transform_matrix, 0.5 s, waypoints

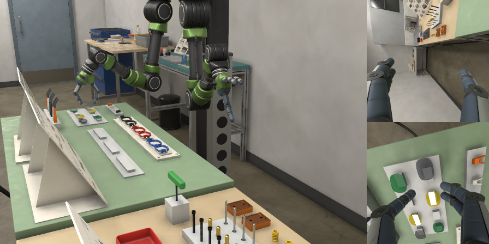R 509 -137 940, -1 1 -100, -100 10 1, 49, tips 0 -34 145, 12 33 146, -12 33 146. L 163 691 1086, 17 94 -31, -5 -31 -95, 126, tips 0 75 145, 12 -74 147, -12 -74 147. Base. Camera 878 1844 1429, -39 -87 -30, -91 42 -2
right matrix: -0.097 -0.995 -0.008 0.509 -0.995 0.097 0.005 -0.137 -0.004 0.008 -1.000 0.940; gripper: 0.049; thumb: 0.000 -0.034 0.145; index: 0.012 0.033 0.146; middle: -0.012 0.033 0.146
left matrix: 0.985 -0.054 0.165 0.163 -0.174 -0.307 0.936 0.691 0.000 -0.950 -0.311 1.086; gripper: 0.126; thumb: 0.000 0.075 0.145; index: 0.012 -0.074 0.147; middle: -0.012 -0.074 0.147
base: 0.000 0.000 0.000

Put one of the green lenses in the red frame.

right matrix: -0.159 -0.987 0.004 0.581 -0.987 0.159 0.001 -0.155 -0.002 -0.004 -1.000 0.933; gripper: 0.050; index: 0.012 0.034 0.146; middle: -0.012 0.034 0.146
left matrix: 0.984 -0.053 0.172 0.162 -0.180 -0.305 0.935 0.690 0.003 -0.951 -0.309 1.087
